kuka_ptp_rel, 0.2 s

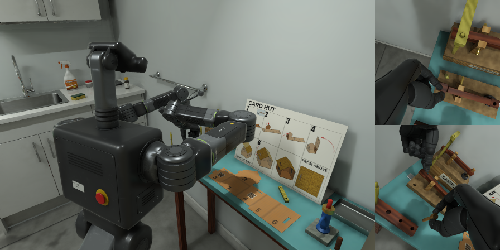R joints 97 16 -88 108 54 -101 106, 487 -1 98, 2 3 -100, 95 -30 1, 3, tips 15 32 125, 16 57 126, 6 44 68, -10 41 60, -21 40 55. L joints 88 13 -65 54 73 -88 65, 626 38 89, -41 -45 -79, -79 -25 55, 0, tips 15 -38 124, 16 -56 125, 6 -44 75, -10 -40 66, -21 -39 59. Torso joints 211. Base. Camera -357 -504 623, 78 47 -41, 50 -87 -5

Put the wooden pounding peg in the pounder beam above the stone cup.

R: PTP_REL {A1 1.65, A2 7.20, A3 1.04, A4 -0.07, A5 0.66, A6 5.77, A7 -4.69}
R: GRIP(0.0)
L: PTP_REL {A1 -0.90, A2 0.18, A3 -0.23, A4 0.26, A5 -0.38, A6 0.91, A7 -0.05}
SET_torso({t1 -1.2})
